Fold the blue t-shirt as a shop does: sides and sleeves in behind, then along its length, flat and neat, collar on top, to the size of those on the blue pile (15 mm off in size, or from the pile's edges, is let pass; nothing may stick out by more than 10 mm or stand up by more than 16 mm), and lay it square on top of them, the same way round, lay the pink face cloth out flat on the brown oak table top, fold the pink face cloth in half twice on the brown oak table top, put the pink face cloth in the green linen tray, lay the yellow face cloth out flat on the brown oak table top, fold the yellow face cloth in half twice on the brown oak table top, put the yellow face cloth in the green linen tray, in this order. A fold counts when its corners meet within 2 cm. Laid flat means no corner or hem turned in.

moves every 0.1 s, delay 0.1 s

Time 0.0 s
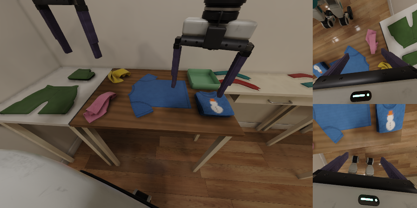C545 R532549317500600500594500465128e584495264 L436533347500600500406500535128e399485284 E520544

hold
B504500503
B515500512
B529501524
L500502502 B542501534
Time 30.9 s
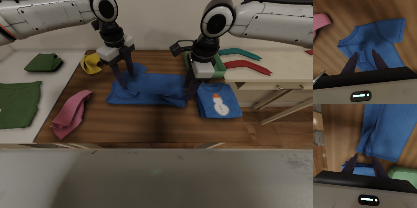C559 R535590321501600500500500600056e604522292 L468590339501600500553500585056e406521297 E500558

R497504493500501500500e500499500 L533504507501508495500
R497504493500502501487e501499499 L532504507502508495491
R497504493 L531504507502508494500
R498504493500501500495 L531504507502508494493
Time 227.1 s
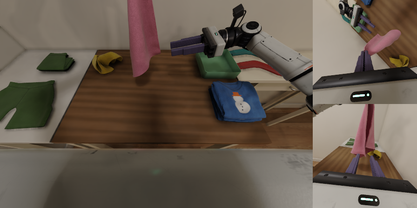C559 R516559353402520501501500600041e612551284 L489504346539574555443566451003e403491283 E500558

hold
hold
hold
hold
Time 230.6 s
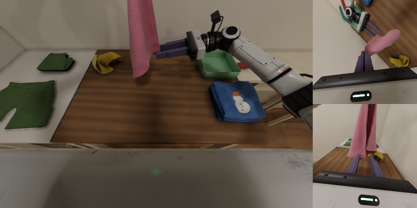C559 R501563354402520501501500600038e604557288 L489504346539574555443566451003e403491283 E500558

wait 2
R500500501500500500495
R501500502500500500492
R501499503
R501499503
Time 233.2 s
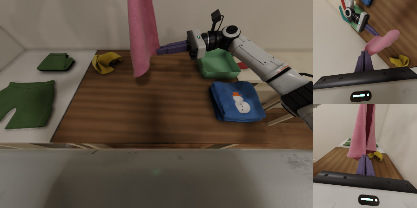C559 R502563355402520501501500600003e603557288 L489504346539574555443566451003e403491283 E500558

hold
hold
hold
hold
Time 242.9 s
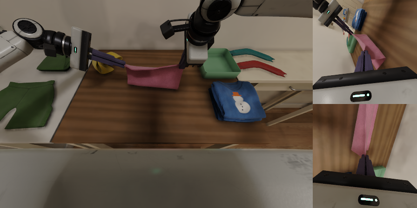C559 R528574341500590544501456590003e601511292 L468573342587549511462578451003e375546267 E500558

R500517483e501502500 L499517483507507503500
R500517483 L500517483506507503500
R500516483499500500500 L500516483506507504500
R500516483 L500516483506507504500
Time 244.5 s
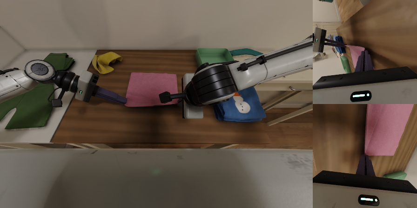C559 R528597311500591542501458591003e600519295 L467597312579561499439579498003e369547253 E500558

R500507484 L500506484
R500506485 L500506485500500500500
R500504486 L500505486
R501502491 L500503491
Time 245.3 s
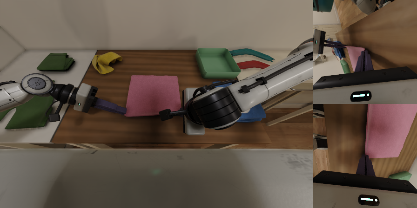C559 R528601302500591542500458591003e596522297 L468600303579562499438579500003e367545247 E500558

R500500500500500500510 L500499500500500500510
R500500500500500500506 L500499500500500500506
hold
hold
hold
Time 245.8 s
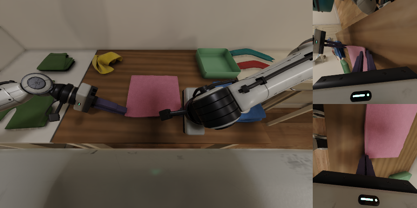C559 R528601302500591542501458591006e596522297 L468600303579561499439579500013e367545247 E500558

R500500500500500500497
hold
R500500500500500500505
R500500500500500500511 L500500500500500500507
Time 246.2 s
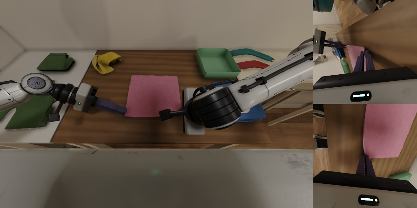C559 R528601302500591542501458591003e596522297 L468600303579562499438579500007e367545247 E500558

hold
L500499500
hold
hold
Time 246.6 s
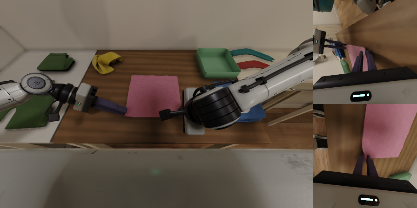C559 R528601302500591542501458591014e596522297 L468600303579562499438579500014e367545247 E500558

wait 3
L499500500
R500499496498500500500 L496499500
R500498492497500500500 L493498500
R500498491496500500500 L492498499
R500498491495500500500 L492498499
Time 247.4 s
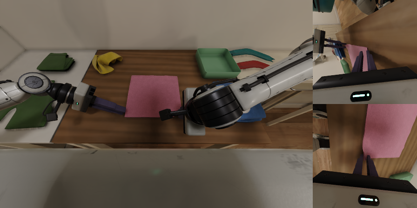C559 R528600300500592540501460592014e597521297 L466599303579562499438579500014e366544246 E500558

R500498492495500500500 L492498500
R500497492496500500500 L491497500
R500491495496500500500 L490493500
R501484497496500500500 L490489500500500500503
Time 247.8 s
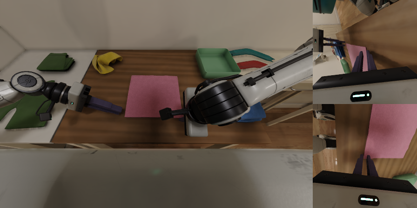C559 R528599296500594533501467594014e597520296 L462598303579562499438579501014e365542244 E500558

R501482499496500500500 L491487501
R501483500496500500503 L492487501500501500500
R501485501497500500500 L494488501502504502500
R502487502498500500504e506489494 L497490501504508504500
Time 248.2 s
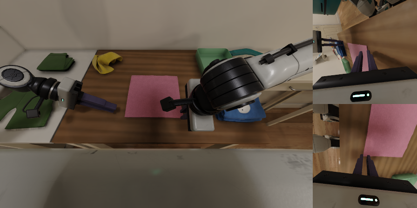C559 R528591296500596527501473596015e601516293 L457592303578562499438579502017e365539241 E500558

R502488505498500500500e507490494 L499491502505511505500
R503489507e506495495 L499490504506514506500
R504489509499500500500 L499491505507515507500e507505524
R504489512499500500500 L499491507507515507503e508502526
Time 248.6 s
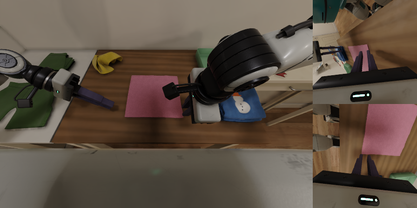C559 R529586298500597525501475597018e604513291 L457588304572569490434572520017e367541249 E500558

R504490515499500500500 L499491509507516507500
R505491516499500500503 L499491510507516507504
R505492518499500500500 L500492512507515507500
R506493519499500500504 L501492513507515507500
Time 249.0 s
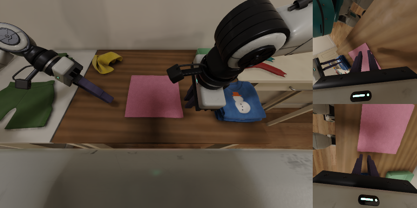C559 R531581305500597523500477597018e607512288 L456584308561577482434562543021e372542262 E500558

R506494521 L501492515507515507500
R506495521 L501493514506514507500
R504497513500501500500 L501496509504508504500
hold
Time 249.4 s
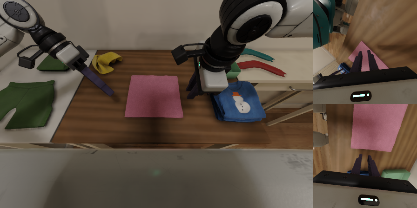C559 R534579313500598522501478598022e608513287 L457580314549585478440550562021e378542273 E500558

R500500500500500500500
L500500500500500500500
L500500500
R499500502 L501500501500501500500
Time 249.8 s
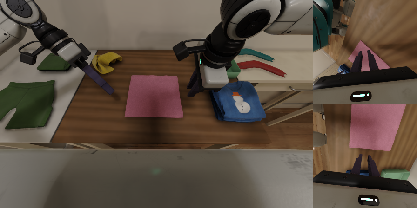C559 R534579314500598521501479598022e608513287 L457580315548585479440550563021e378542273 E500558

R498500510499500500500 L504500508502504502500
R497500518498500500500 L507501516504507503500
R496501521497500500500 L508501520504508504500
R496501521497500500500 L507501520504508504500
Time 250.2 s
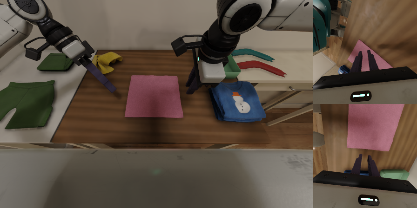C559 R533579319500598519501481598022e605514290 L459581319544587478444546569021e384542280 E500558

R496501521497500500500e491499506 L507501519504509504500
R496502521498500500500 L507501519504509504500
R497502520498500500500 L507501519504508504500
R497502519498500500500 L507502519505508504500
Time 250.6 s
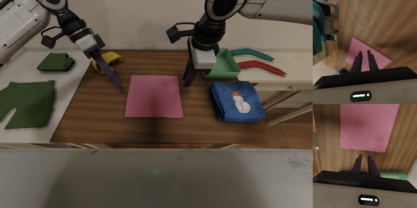C559 R531579327500599515501485599022e602514292 L462581327537590478451539578021e391541287 E500558

R497502519498500500500 L506502519505509504500
R497502519498500500500 L505501519504509504500
R497503518498500500500 L506501518504508504500
R497503518498500500500 L506502518505508504500
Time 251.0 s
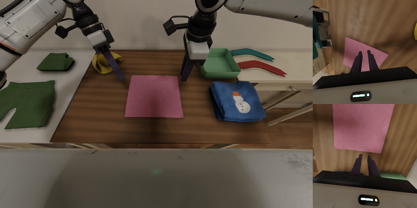C559 R530580336500599510501490599022e597515295 L464581335528594479460532586021e400539294 E500558

R497503518497500500500 L505502518505508504500
R498503517497500500500 L504502517504508504500
R498503516498500500500 L504503517504509504500
R498504516498500501500 L504504517505509504500
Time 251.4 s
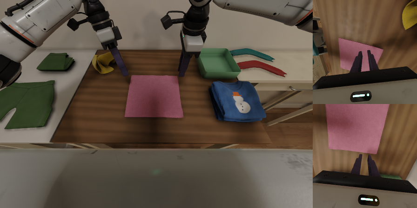C559 R529582344500600505501495600022e591517298 L467582343520596482469524592021e408536299 E500558

R498507516498500500500 L504506517505508504500e515494506
R498510516498500500500 L504508517505508504500e514494505
R498512515498500500500 L503511517505509504500
R498514514498500500500 L503514516504509504500
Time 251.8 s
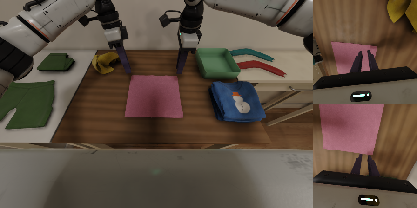C559 R528585351500600501501499600022e585520301 L468585351512598486481516597021e416534302 E500558

R498515514498500500500 L503515516504508504500
R499516514498500500500 L503516516505508504500
R499517513498500500500 L502517515505509504500
R499516512498500500500 L502516514504508504500
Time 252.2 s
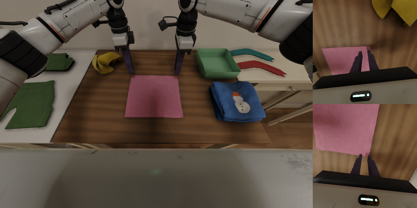C559 R527592357500600497501503600022e578524304 L470592358504600491493509599021e423534304 E500558

R499510508 L501510509502505502500
R499504502500500500500
R500500500 L500500500501500500500
hold
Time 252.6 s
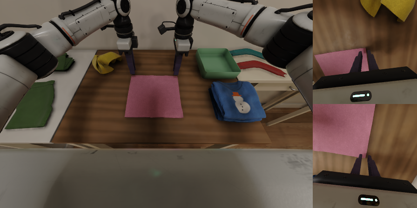C559 R527596360500600495501505600022e574527305 L470596362500600494501506600021e427536305 E500558

hold
R500503500 L501503499
R499506500e499499500 L501506499
R500508499 L500508500
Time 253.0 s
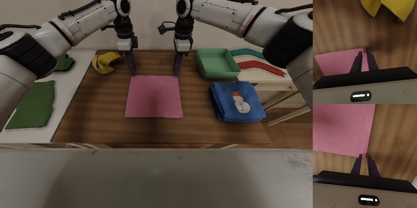C559 R527597360500600495501505600022e574527305 L470597362500600495501505600021e426536305 E500558

R500507499 L500508499
R500508499 L500508499
R500508500 L500508500
R500508500 L500508500
